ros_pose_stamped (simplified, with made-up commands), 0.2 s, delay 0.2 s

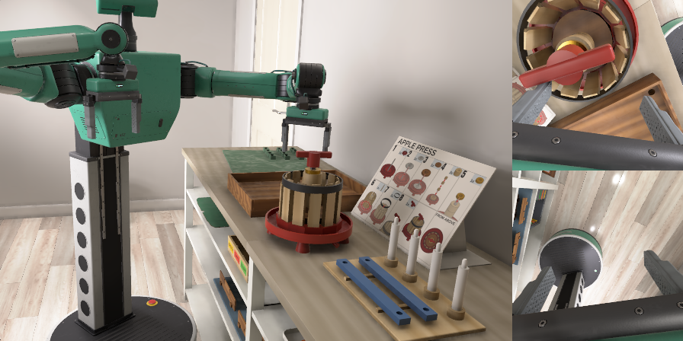R 463 -329 321, 0 0 -100, 0 -100 0, 110. L 686 148 247, 1 -1 -100, -96 -27 -1, 109. Base. Camera 1413 -971 530, -61 75 -26, 77 64 5
right_pose: {position: {x: 0.4629, y: -0.3285, z: 0.3209}, orientation: {x: -1.000, y: 0.000, z: 0.001, w: 0.000}}
right_gripper: {position: 0.1100}
left_pose: {position: {x: 0.6864, y: 0.1484, z: 0.2475}, orientation: {x: 0.795, y: -0.606, z: 0.005, w: 0.000}}
left_gripper: {position: 0.1092}
base: {forward: 0.0000, left: 0.0000, turn_left: 0.000}

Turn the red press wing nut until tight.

right_pose: {position: {x: 0.4631, y: -0.3289, z: 0.3208}, orientation: {x: -1.000, y: 0.000, z: 0.001, w: 0.001}}
left_pose: {position: {x: 0.7123, y: 0.0988, z: 0.2465}, orientation: {x: 0.817, y: -0.577, z: 0.007, w: -0.004}}
left_gripper: {position: 0.1095}
base: {forward: 0.0001, left: 0.0000, turn_left: 0.000}
